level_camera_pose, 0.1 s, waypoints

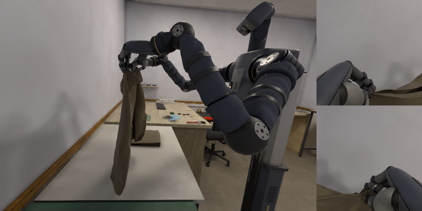R -134 -17 882, -38 77 -51, -83 -53 -17, 0, tips 17 48 121, 25 58 126, 3 55 125, -12 49 122, -27 52 110. L -111 -19 554, -44 79 42, 85 53 -9, 0, tips 11 -51 120, 21 -56 126, 4 -58 128, -13 -47 122, -28 -49 109. Base. Camera 532, 1 20 98, 100 -6 0
R466496470462577449417447483000t500500500i500500500m500500500r500500500l500500500 L472495389456579542585553491000t500500500i500500500m500500500r500500500l500500500 B500500500

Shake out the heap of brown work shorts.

R467496470462577449417448483000t503524485i494478490m501491495 L472495389456579542585552491000t508479487i498523490m501515492l500499500
